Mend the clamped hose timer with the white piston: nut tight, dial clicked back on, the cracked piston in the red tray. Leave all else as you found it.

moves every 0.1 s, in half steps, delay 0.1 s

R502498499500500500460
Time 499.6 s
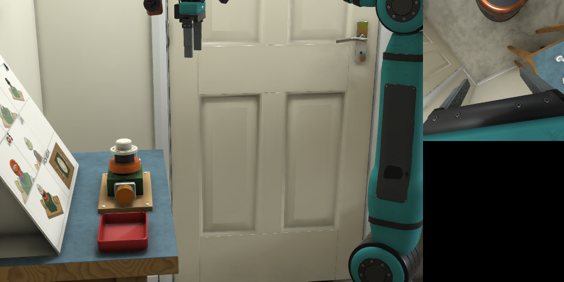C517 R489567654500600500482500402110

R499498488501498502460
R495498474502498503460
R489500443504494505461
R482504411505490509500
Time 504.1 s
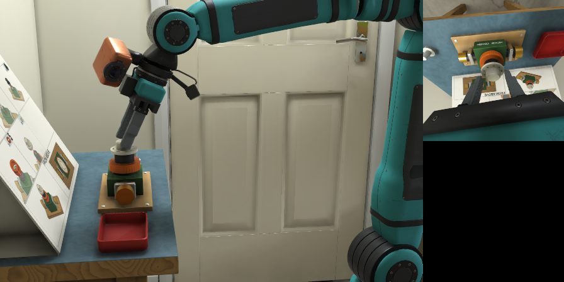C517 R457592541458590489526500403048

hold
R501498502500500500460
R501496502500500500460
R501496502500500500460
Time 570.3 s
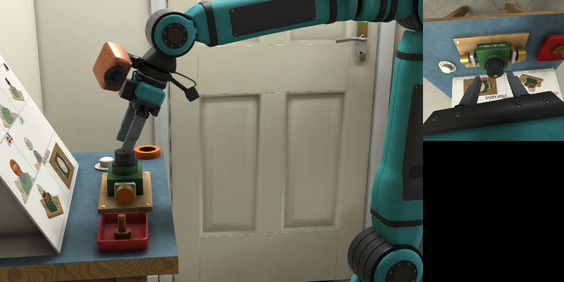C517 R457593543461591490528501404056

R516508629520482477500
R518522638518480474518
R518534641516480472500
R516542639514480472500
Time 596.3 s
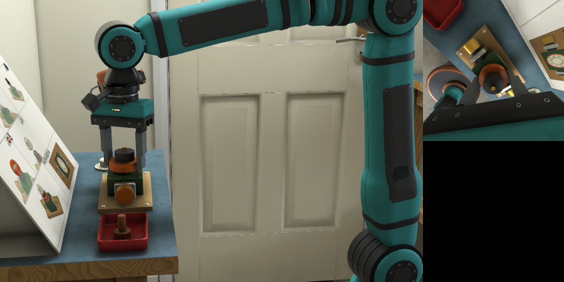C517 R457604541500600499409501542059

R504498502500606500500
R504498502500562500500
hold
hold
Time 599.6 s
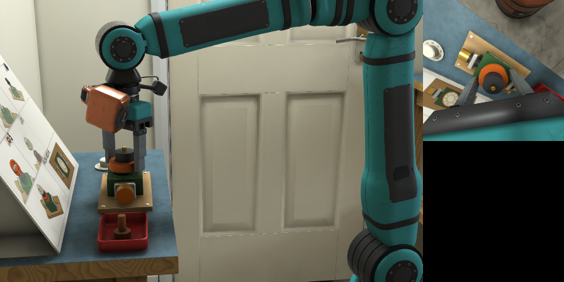C517 R457604541500600500584500446069

R501498502499356498500
R501498502500356500500
R501498502500358500500
R503498500500358500500
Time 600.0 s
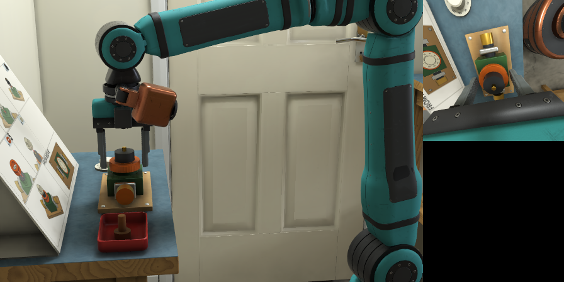C517 R457604541499600500597501525069

R503496500502358499500
R503496500502356499500
R501496502503356500500
R502498503500374500500
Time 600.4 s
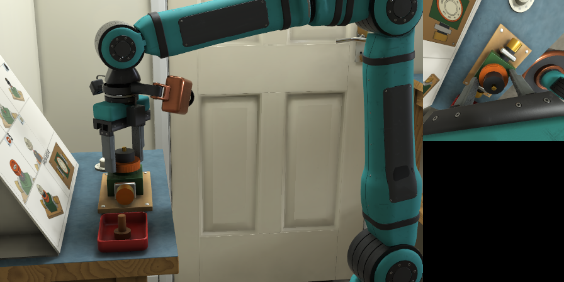C517 R457604541500600499549500587069

R504498502500416500500
R503498500500458500500
R503496500
hold
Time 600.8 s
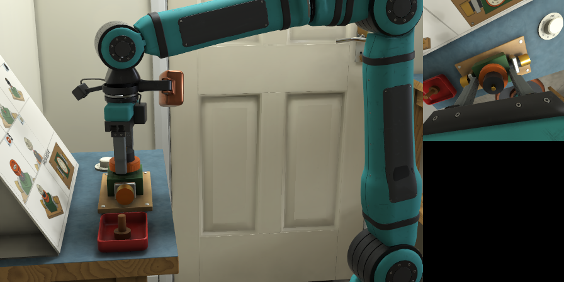C517 R457604541500600499504501600069

hold
R501498502500500500460
R501498502500500500460
R501498502500500500460
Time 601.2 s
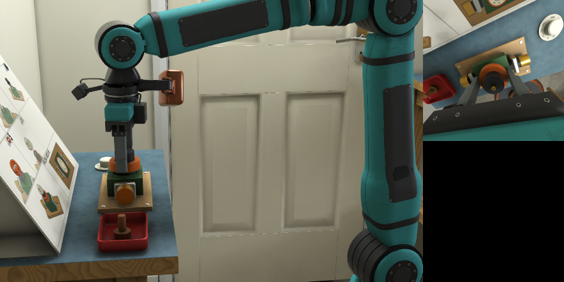C517 R457604541500600500504500600059

R501498502500500500490
R501498502500518500490
R501498502500558500490
R501498502500602500500
R501498502500630500500
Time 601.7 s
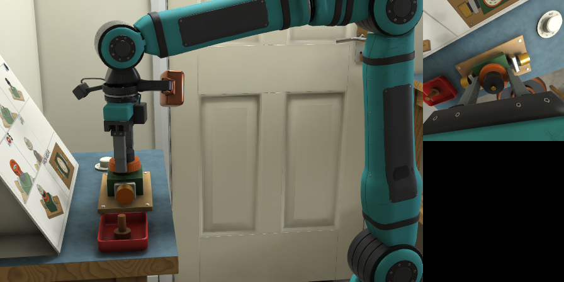C517 R457604541500600500514500599059

R501498502500640500500
R501498502500644500500
R501498502500644500500
R501498502500646500500
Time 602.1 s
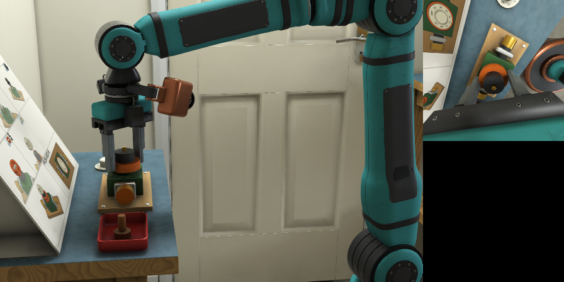C517 R457604541500600500577500563059

R501498502500646500500
R501498502500646500500
R501498502500646500500
R503498500500644500500
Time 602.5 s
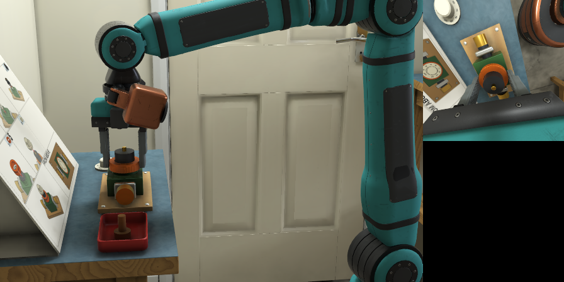C517 R457604541500600500599500487059

R503498500499644498500
R503498500499644498500
R504498502499644498500
R504498502500644500500
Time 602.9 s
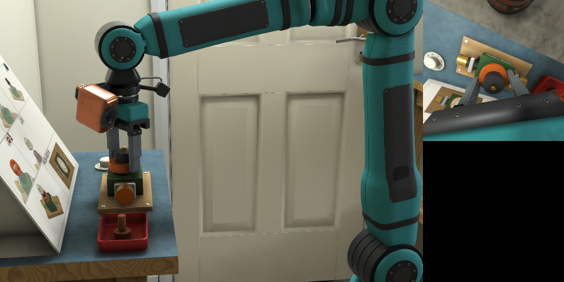C517 R457604541500600500558500418059

R503498500498646501500
R503498500498646501500
R503498500498646501500
R503498500498644501500
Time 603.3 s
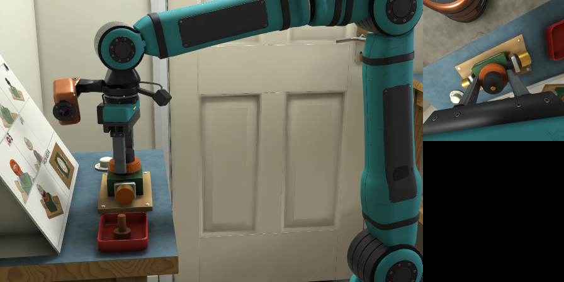C517 R457604541500600500480500402059

R503498500498644501500
R503498500498644501500
R503498500500638500500
R501498502500624500490
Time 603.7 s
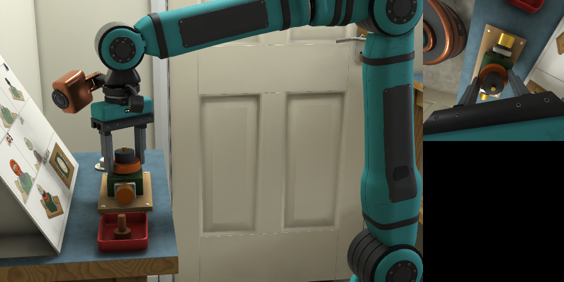C517 R457604541500600500416500446060

R501498502500602500490
R501498502498580501490
R502498503500560500500
R502498503500546500500
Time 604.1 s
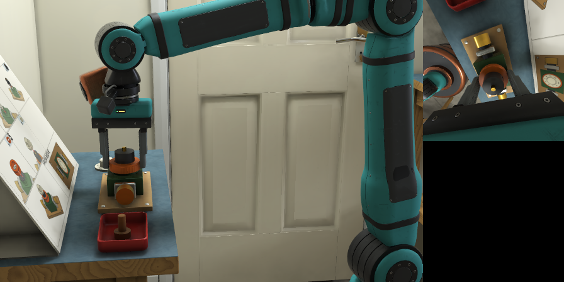C517 R457604541500600500400500503060

R503498500500532500500
R503498500
hold
hold
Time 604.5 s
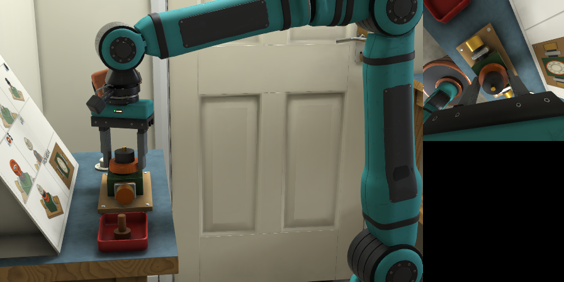C517 R457604541500600500402500522059

hold
R503498500500506500516
hold
hold
hold
